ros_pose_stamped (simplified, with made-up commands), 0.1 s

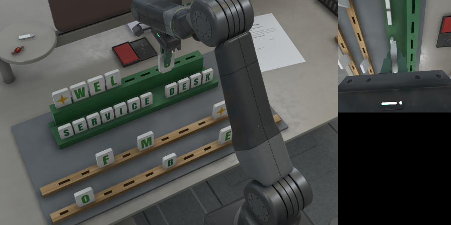R 641 3 209, 0 0 -100, 100 2 0, 11. Base. Camera -279 451 1223, 56 -28 -78, -45 -89 0
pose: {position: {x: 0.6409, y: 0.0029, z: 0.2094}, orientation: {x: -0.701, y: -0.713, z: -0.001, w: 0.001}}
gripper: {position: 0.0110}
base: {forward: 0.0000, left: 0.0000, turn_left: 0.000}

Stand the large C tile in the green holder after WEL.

pose: {position: {x: 0.6683, y: 0.0492, z: 0.2116}, orientation: {x: -0.701, y: -0.713, z: -0.001, w: 0.001}}
gripper: {position: 0.0000}
base: {forward: 0.0000, left: 0.0001, turn_left: 0.000}
